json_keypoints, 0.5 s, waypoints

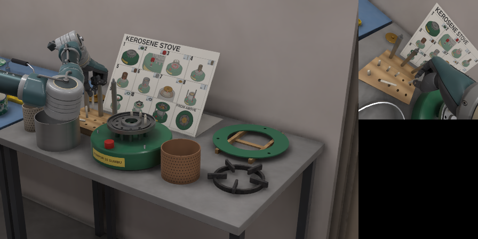R 563 -228 139, 1 0 -100, 100 2 1, 0, tips 15 37 124, 16 56 126, 7 44 68, -10 41 60, -22 41 54. Base. Camera -742 -1520 840, 75 53 -40, 58 -81 1
{"arm": {"points": [561.9, -227.8, 259.4, 552.6, -227.7, 139.3, 572.6, -227.3, 139.5], "thumb": [14.9, 37.3, 124.3], "index": [16.2, 55.8, 125.8], "middle": [6.7, 44.0, 68.0], "ring": [-10.0, 40.8, 60.4], "little": [-21.5, 40.6, 54.5]}, "base": [0.0, 0.0, 0.000]}

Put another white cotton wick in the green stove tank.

{"arm": {"points": [469.6, -283.2, 304.4, 460.9, -283.5, 184.3, 480.9, -282.0, 184.5], "thumb": [16.0, 43.9, 122.4], "index": [17.1, 49.6, 123.7], "middle": [6.7, 44.0, 66.0], "ring": [-10.0, 41.8, 58.4], "little": [-21.1, 40.6, 54.1]}, "base": [-0.1, 0.0, 0.000]}
